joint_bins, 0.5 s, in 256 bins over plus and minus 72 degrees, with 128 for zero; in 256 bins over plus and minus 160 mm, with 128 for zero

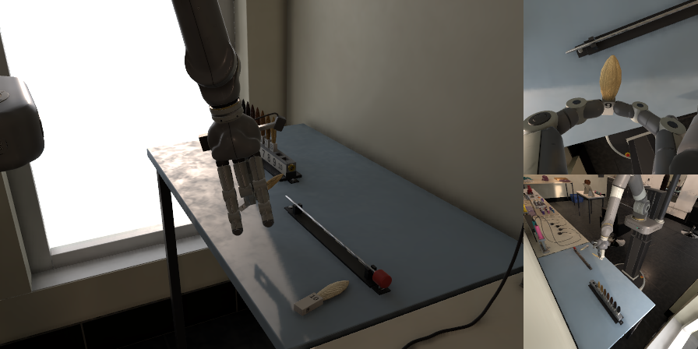R joints -4 39 -4 128 34 1 84, 524 -3 72, 22 -3 -97, -43 -90 -7, 12, tips 0 -22 158, 30 126 155, 0 14 160, -30 104 173. Torso joints 890. Camera 130 -786 500, 43 81 -40, 88 -48 -2

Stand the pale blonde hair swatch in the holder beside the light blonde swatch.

124 131 142 134 136 73 146 0 128 128 128 128 128 128 128 128 128 128 128 128 128
